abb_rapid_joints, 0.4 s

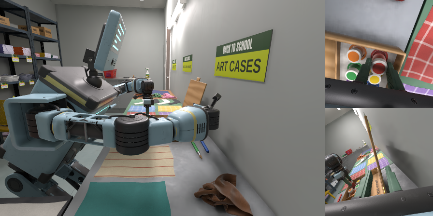R joints 126 22 -91 61 -1 49 -73, 668 32 205, 3 100 -4, 96 -4 -27, 30. L joints 147 80 -99 135 102 -96 62, 363 340 70, 0 0 -100, -10 100 0, 34. Torso joints 276. Base. Camera 502 -790 398, -3 97 -23, 100 3 2
T_ROB_R: MoveAbsJ [126.0,21.9,-91.3,61.4,-1.3,48.8,-73.3], vmax, fine, tool0;
T_ROB_R: g_MoveTo 30.4;
T_ROB_L: MoveAbsJ [147.0,80.0,-98.9,135.5,101.6,-96.4,61.5], vmax, fine, tool0;
T_ROB_L: g_MoveTo 33.6;
Set_torso [275.6];
Set_base [0.0,0.0,0.0];

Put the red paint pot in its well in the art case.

T_ROB_L: MoveAbsJ [146.1,80.1,-99.3,135.7,100.6,-95.7,61.4], vmax, fine, tool0;
T_ROB_L: g_MoveTo 30.7;
Set_base [-0.1,0.1,0.0];
